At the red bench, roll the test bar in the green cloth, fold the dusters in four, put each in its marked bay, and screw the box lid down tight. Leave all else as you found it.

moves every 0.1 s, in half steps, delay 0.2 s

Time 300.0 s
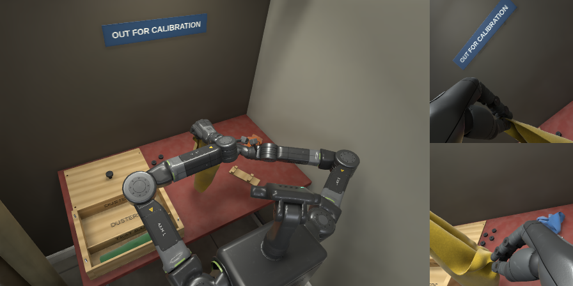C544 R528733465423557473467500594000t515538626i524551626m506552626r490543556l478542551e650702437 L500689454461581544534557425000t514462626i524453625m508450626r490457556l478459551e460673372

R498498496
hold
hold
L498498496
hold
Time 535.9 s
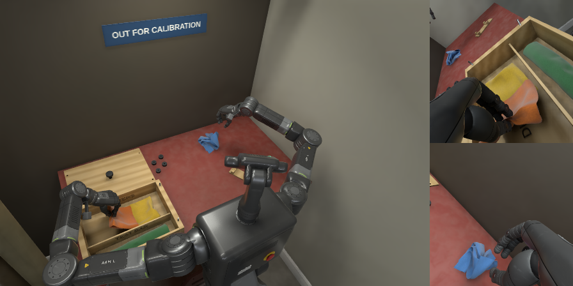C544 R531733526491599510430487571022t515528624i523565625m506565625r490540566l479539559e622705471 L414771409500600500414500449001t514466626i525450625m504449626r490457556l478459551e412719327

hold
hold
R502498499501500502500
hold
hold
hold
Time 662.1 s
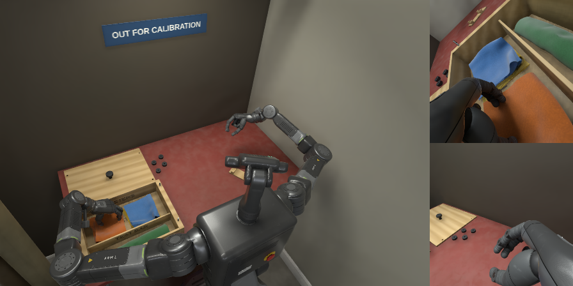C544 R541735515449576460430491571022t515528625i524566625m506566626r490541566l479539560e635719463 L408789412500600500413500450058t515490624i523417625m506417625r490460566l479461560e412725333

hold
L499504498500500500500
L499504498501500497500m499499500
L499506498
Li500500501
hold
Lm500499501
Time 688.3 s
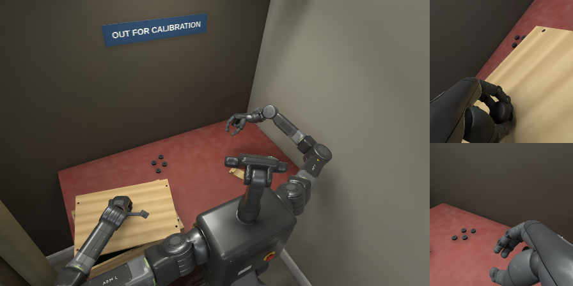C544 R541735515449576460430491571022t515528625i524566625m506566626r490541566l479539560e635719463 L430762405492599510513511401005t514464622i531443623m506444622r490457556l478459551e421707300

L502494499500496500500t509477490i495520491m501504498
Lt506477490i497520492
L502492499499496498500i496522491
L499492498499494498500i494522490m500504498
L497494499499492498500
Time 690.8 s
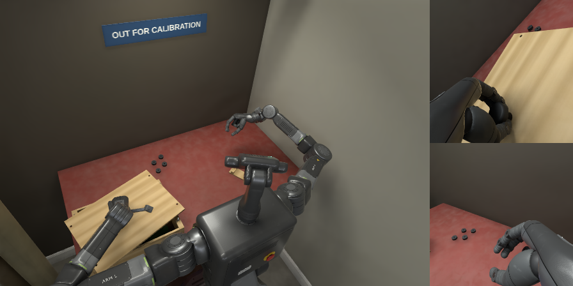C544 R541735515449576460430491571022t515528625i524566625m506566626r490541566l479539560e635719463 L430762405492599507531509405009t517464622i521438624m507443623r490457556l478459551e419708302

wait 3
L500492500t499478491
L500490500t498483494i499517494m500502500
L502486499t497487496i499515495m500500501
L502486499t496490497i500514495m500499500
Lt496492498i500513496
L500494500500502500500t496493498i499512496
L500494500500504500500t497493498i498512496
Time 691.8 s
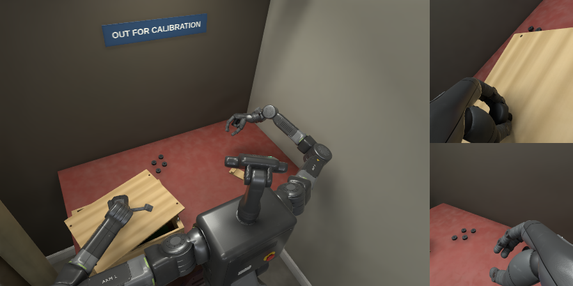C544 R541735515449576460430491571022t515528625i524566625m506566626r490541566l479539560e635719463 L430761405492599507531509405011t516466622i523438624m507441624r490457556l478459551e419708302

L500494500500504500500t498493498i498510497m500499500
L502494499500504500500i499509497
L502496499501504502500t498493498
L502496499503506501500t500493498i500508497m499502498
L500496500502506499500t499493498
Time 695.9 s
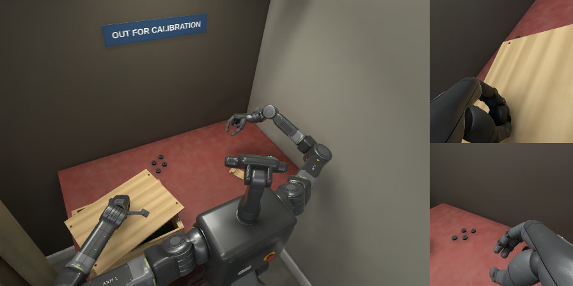C544 R541735515449576460430491571022t515528625i524566625m506566626r490541566l479539560e635719463 L430760405492599510514511402012t515468623i523441624m506440623r490457556l478459551e421706300

L503492501498500505500
L503492501498500505500
L503494501498500505500
L503494501
L504494500498498505500
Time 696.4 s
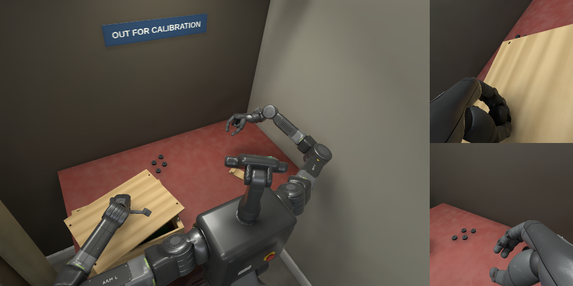C544 R541735515449576460430491571022t515528625i524566625m506566626r490541566l479539560e635719463 L431760405489599508514510401012t515468623i523441624m506440623r490457556l478459551e420707301

L504492498
L504492498497500503500
L503494501499500503500
L503494501499500503500
L502496499499500503500
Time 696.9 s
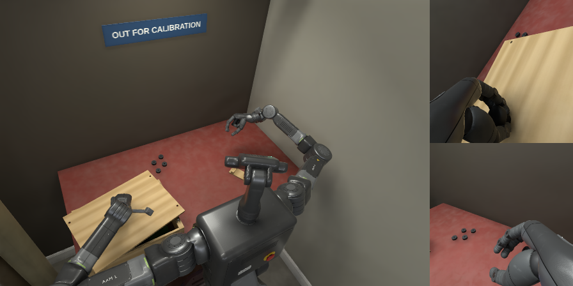C544 R541735515449576460430491571022t515528625i524566625m506566626r490541566l479539560e635719463 L431760405485599506514508401012t514468623i523442624m506440623r490457556l478459551e419708303

L502494499
hold
hold
Lt500493498i499503499
hold
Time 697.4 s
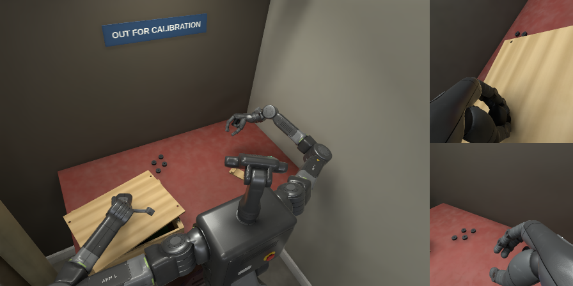C544 R541735515449576460430491571022t515528625i524566625m506566626r490541566l479539560e635719463 L431760406484599506514508401012t514468623i523442624m506440623r490457556l478459551e419708303

hold
hold
L500496500500502500500
L500496500500504500500
L501496497500504500500
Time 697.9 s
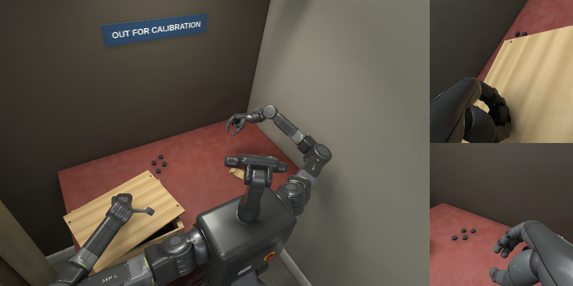C544 R541735515449576460430491571022t515528625i524566625m506566626r490541566l479539560e635719463 L431760406484599506514508401012t514468623i522441624m506440623r490457556l478459551e419708303

L501496497500504500500
L502496499500504500500
L502496499500506500500
L502494499500506500500
L500494500500506500500
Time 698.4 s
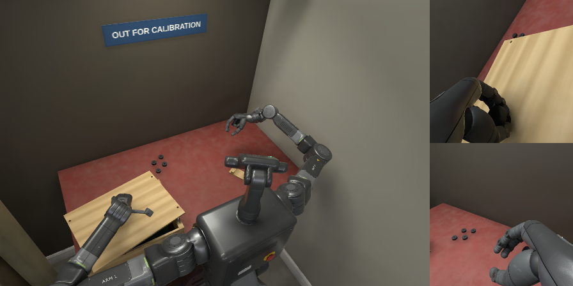C544 R541735515449576460430491571022t515528625i524566625m506566626r490541566l479539560e635719463 L431760405484599506510508401012t514468623i522441624m506440623r490457556l478459551e419708303

L500496500500508500500
L502496499500508500500
L502496499500508500500
L502496499502508499500
L500496500500508500500
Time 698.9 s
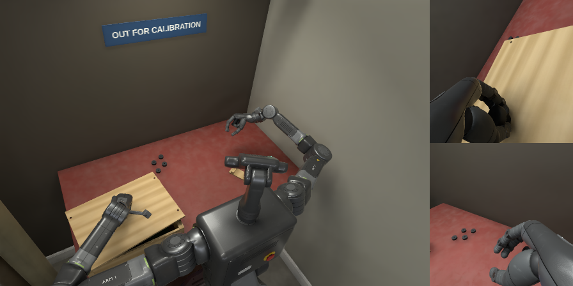C544 R541735515449576460430491571022t515528625i524566625m506566626r490541566l479539560e635719463 L431760406485599507504508400012t514468623i522441624m506440623r490457556l478459551e420707302

L502496499500506500500
L502496499500506500500
L501496497500506500500
L499496498500506500500
Lt501493498i500503499m500506496
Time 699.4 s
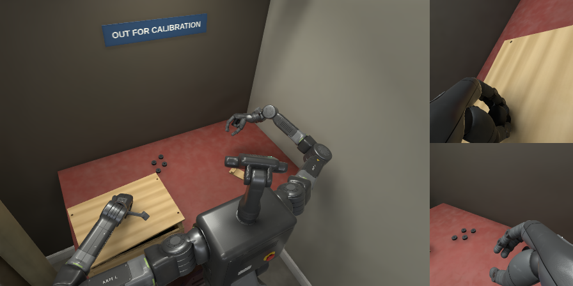C544 R541735515449576460430491571022t515528625i524566625m506566626r490541566l479539560e635719463 L431761406486599508497508400012t514468623i522441624m506440623r490457556l478459551e420707302

L502496499500502500500
L502496499500504500500
hold
hold
hold
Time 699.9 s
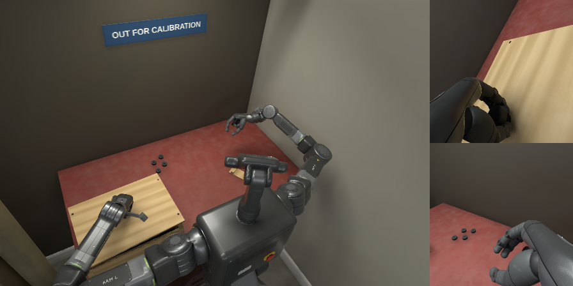C544 R541735515449576460430491571022t515528625i524566625m506566626r490541566l479539560e635719463 L431761406486599508494508400012t515467623i523441624m506440623r490457556l478459551e420707301

L502494499500502500500
hold
hold
hold
hold
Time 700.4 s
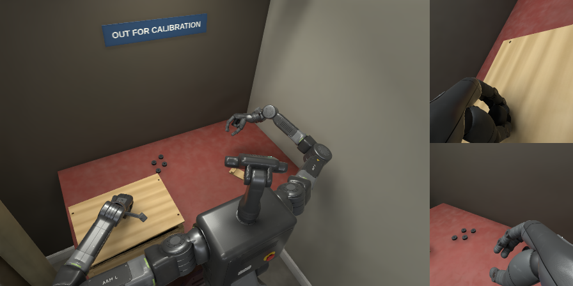C544 R541735515449576460430491571022t515528625i524566625m506566626r490541566l479539560e635719463 L431761405487599508493508401012t515467623i523441624m506440623r490457556l478459551e420707301

hold
hold
hold
hold
L502496499
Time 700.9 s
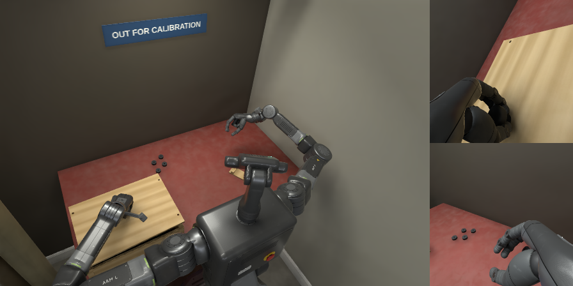C544 R541735515449576460430491571022t515528625i524566625m506566626r490541566l479539560e635719463 L431761405487599509493508401012t515467623i523441624m506440623r490457556l478459551e420707301

L500498500
hold
L502498499501502502500
L502498499
L502500499
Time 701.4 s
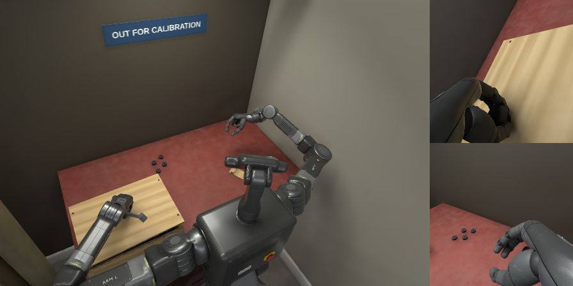C544 R541735515449576460430491571022t515528625i524566625m506566626r490541566l479539560e635719463 L431761406487599509493508401012t515467623i523441624m506440623r490457556l478459551e420707301

hold
L502498499500502500500
L500498500
hold
hold
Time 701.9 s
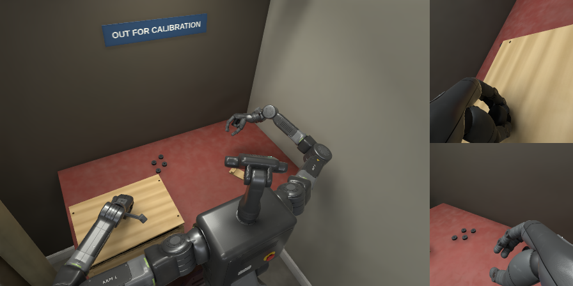C544 R541735515449576460430491571022t515528625i524566625m506566626r490541566l479539560e635719463 L431762406486599509491508401012t515467623i523441624m506440623r490457556l478459551e420707301

L502496499
hold
hold
hold
hold
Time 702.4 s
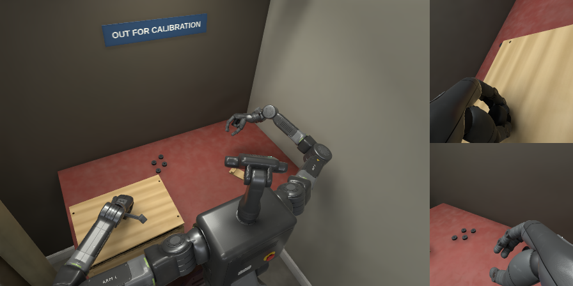C544 R541735515449576460430491571022t515528625i524566625m506566626r490541566l479539560e635719463 L431763406486599509491508401012t515467623i523441624m506440623r490457556l478459551e420707301

L501496497
L501498497
L501500497
L502500499
L500500500
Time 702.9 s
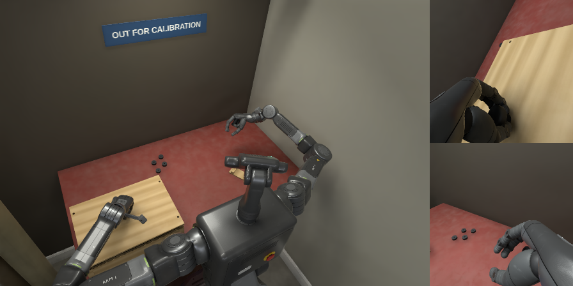C544 R541735515449576460430491571022t515528625i524566625m506566626r490541566l479539560e635719463 L431763405486599509491508401012t515467623i523441624m506440623r490457556l478459551e420707301

L500500500
L502500499i499502500
L502500499
L502502499
L502502499
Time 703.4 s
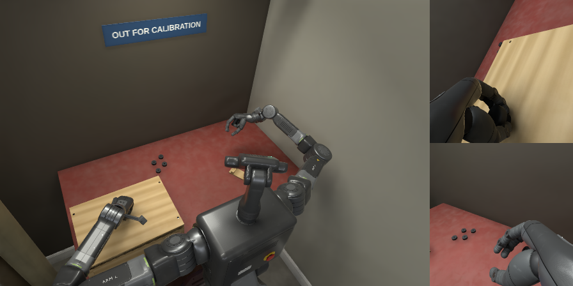C544 R541735515449576460430491571022t515528625i524566625m506566626r490541566l479539560e635719463 L431764405486599509491508401012t515467623i523441624m506440623r490457556l478459551e420707301

L502502499
L500502500
L500502500
L502502499
L502502499
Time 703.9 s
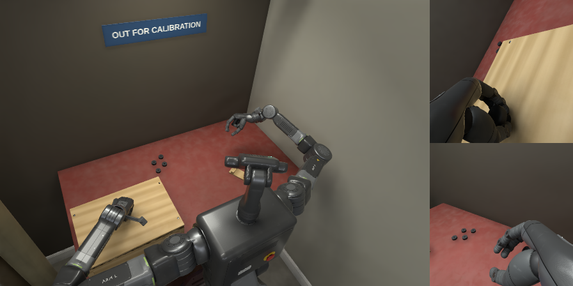C544 R541735515449576460430491571022t515528625i524566625m506566626r490541566l479539560e635719463 L431766405486599509491508401012t515467623i522440625m506440623r490457556l478459551e420707302

L502500499
L500500500
L500500500
L502500499
L502500499
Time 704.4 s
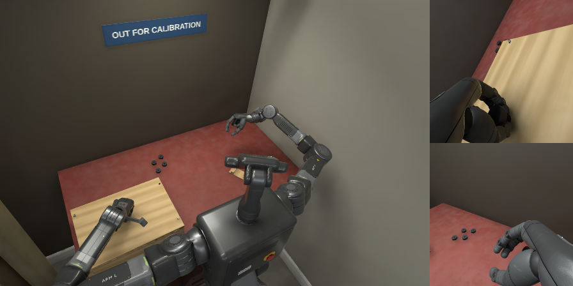C544 R541735515449576460430491571022t515528625i524566625m506566626r490541566l479539560e635719463 L431768406486599509491508401012t515467623i522440625m506440623r490457556l478459551e420708302

L502500499498502501500
Lt500491498i500505499m500508497
L502494499500500500500
hold
hold
hold
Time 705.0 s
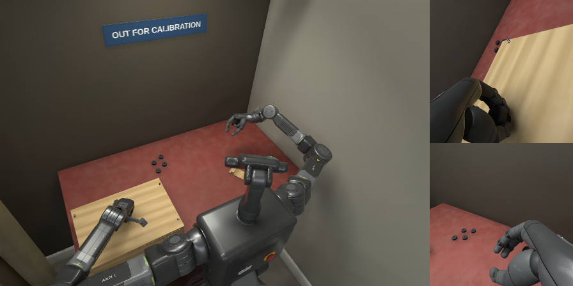C544 R541735515449576460430491571022t515528625i524566625m506566626r490541566l479539560e635719463 L431769405486599508490507401012t515467623i523441625m506440623r490457556l478459551e419708302

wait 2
L499498498t500495499i500502499m500504498
Lt500499500i500501500m500501500
Lt500501500i500499500m500499500
Lt500502500i500498500m500499500
L500500500t500503500i500498500m500498500
Lt500503500i500497500m500497500
Lt500511500i500489500m500490500r500501502l500501503
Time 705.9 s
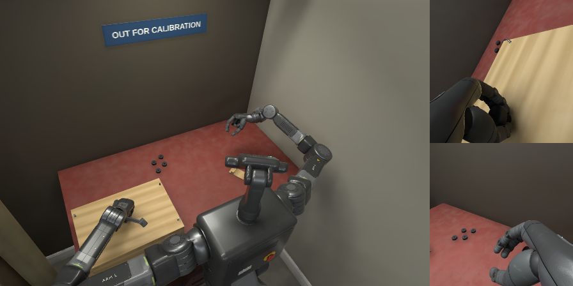C544 R541735515449576460430491571022t515528625i524566625m506566626r490541566l479539560e635719463 L431768405486599509490507401015t515469623i524439625m506439624r490457556l478459551e420708302

Lt500519501i500484500m500485501r500502506
Lt500526500i500482500m500482501r500501505l501502506
Lt500524500l501501503
Lt501519499r500500502
L499502498t501512499r500500502l500500502
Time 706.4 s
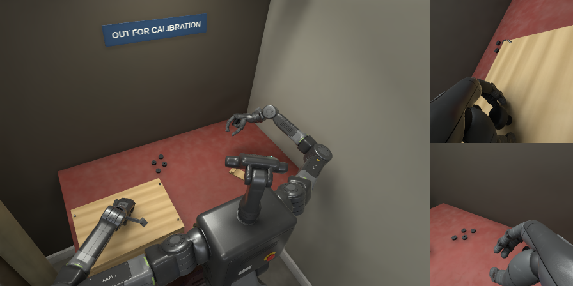C544 R541735515449576460430491571022t515528625i524566625m506566626r490541566l479539560e635719463 L431768406486599509490507401053t514488624i524420625m506421625r490459561l478461555e419708302

Lt501506499r500500502
Lt501501500r500500502
Lt501498500r500500502l501500502
Lt501496501
Lt501494501r500501501
Lt501492501r500501501
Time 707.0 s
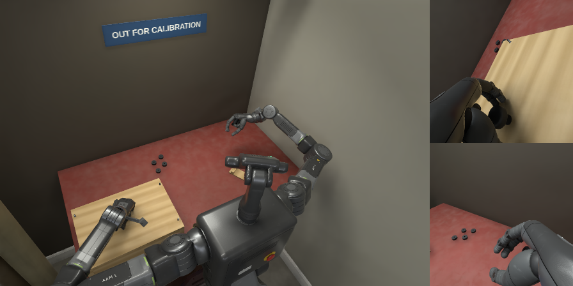C544 R541735515449576460430491571022t515528625i524566625m506566626r490541566l479539560e635719463 L431768405486599508490507401069t515501623i524417625m506417625r490459565l479461559e419708302

Lt501491500
Lt501491500
Lt501492500
L499500503501500497500t501493501
L499498503498500496500
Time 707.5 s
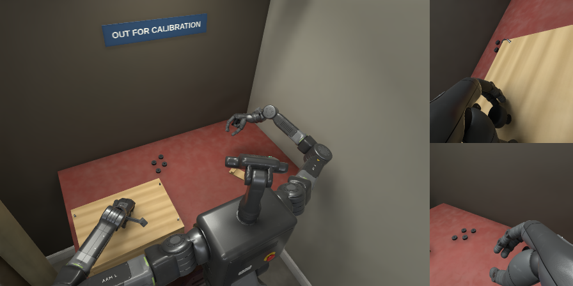C544 R541735515449576460430491571022t515528625i524566625m506566626r490541566l479539560e635719463 L431768405486599508490507401062t515494624i524417625m506417625r490460566l479461559e419708302

L499498503498498496500t502495501
L500498500498498496500
L500496500498498496500
L498496501498498496500
L498496501498500494500t499502500
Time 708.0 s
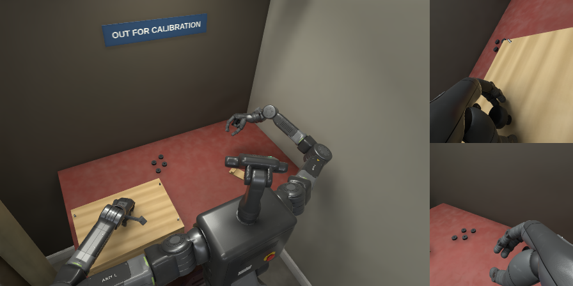C544 R541735515449576460430491571022t515528625i524566625m506566626r490541566l479539560e635719463 L431768405489599506492505400055t516487625i524417625m506417625r490460566l479461559e419708303

L500496500498500494500
L500496500498498496500
L500496500498498496500
L498496501498498496500
hold
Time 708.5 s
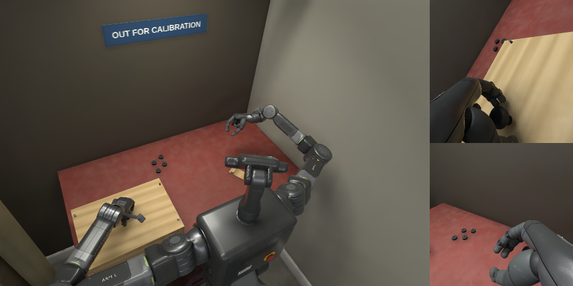C544 R541735515449576460430491571022t515528625i524566625m506566626r490541566l479539560e635719463 L431767405492600504493504400057t516489625i524417625m506417625r490460566l479461559e419708303

L500498500499500498500
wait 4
L499500498
hold
hold
hold
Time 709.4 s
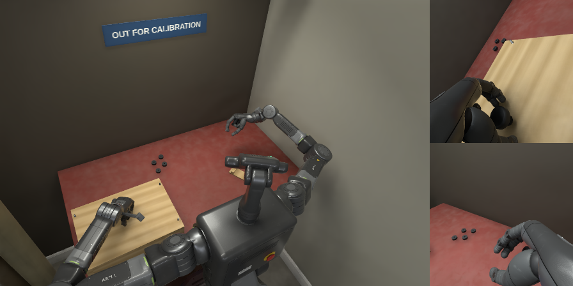C544 R541735515449576460430491571022t515528625i524566625m506566626r490541566l479539560e635719463 L431767405494600504493503400057t516489625i524417625m506417625r490460566l479461559e419708304

L499492498499500498500
L498482496
L498476496498498496500
L498474496496498495500
L498474501496498495500
L498472505498498494500
